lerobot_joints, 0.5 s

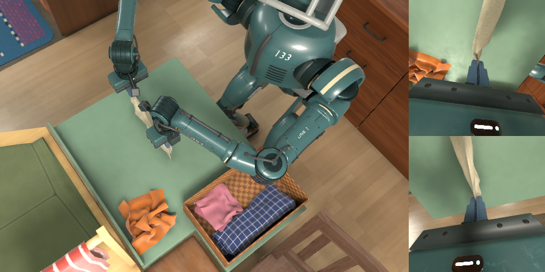R joints 109 42 -106 96 -76 86 -36, 482 -200 110, 0 0 -100, 100 -4 0, 2. L joints 89 12 -78 79 87 -102 -24, 490 15 110, -1 0 -100, -100 2 1, 3. Torso joints 247. Base. Camera 734 437 1212, -28 -31 -91, -79 61 4
{"right_j1.pos": 109.0, "right_j2.pos": 42.0, "right_j3.pos": -106.0, "right_j4.pos": 96.1, "right_j5.pos": -76.2, "right_j6.pos": 85.8, "right_j7.pos": -36.0, "right_grip.pos": 2, "left_j1.pos": 88.9, "left_j2.pos": 12.4, "left_j3.pos": -78.1, "left_j4.pos": 79.2, "left_j5.pos": 87.3, "left_j6.pos": -101.7, "left_j7.pos": -24.4, "left_grip.pos": 2, "t1.pos": 247.1, "forward.pos": 0.0, "left.pos": 0.0, "turn_left.pos": 0.0}

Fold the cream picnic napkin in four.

{"right_j1.pos": 107.6, "right_j2.pos": 34.9, "right_j3.pos": -104.3, "right_j4.pos": 82.2, "right_j5.pos": -75.3, "right_j6.pos": 88.0, "right_j7.pos": -43.8, "right_grip.pos": 0, "left_j1.pos": 91.1, "left_j2.pos": 9.4, "left_j3.pos": -77.6, "left_j4.pos": 67.6, "left_j5.pos": 86.2, "left_j6.pos": -102.7, "left_j7.pos": -32.0, "left_grip.pos": 0, "t1.pos": 247.2, "forward.pos": 0.0, "left.pos": 0.0, "turn_left.pos": 0.0}
